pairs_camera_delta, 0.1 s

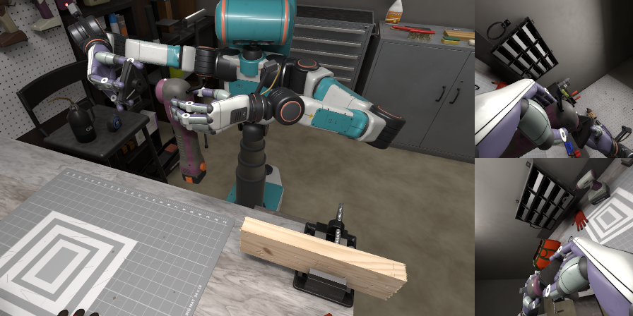R -239 -181 604, 92 23 -32, -32 91 -27, 26, tips 6 17 127, 24 81 124, 6 37 104, -24 93 120, -34 110 93. L -110 -128 587, -91 -32 25, 40 -59 70, 51, tips 14 -15 122, 20 -81 123, 3 -82 123, -13 -82 120, -29 -77 107. Camera 634, 1 -76 -64

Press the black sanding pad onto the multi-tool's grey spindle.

R: position x=+1 y=-1 z=+1 rotation rx=+0.0 ry=-0.1 rz=+0.0 grip=-16 thumb thumb_x=-3 thumb_y=+18 thumb_z=-3 index index_x=-1 index_y=-2 index_z=+0 middle middle_x=+0 middle_y=+0 middle_z=+0 ring ring_x=+4 ring_y=-16 ring_z=+1 little little_x=+2 little_y=-1 little_z=+1 | L: position x=+0 y=-2 z=-1 rotation rx=+0.0 ry=-0.2 rz=+0.2 grip=-15 thumb thumb_x=+5 thumb_y=-36 thumb_z=-14 index index_x=+0 index_y=+23 index_z=-3 middle middle_x=+0 middle_y=+16 middle_z=-4 ring ring_x=+1 ring_y=+6 ring_z=+0 little little_x=+1 little_y=+2 little_z=+0
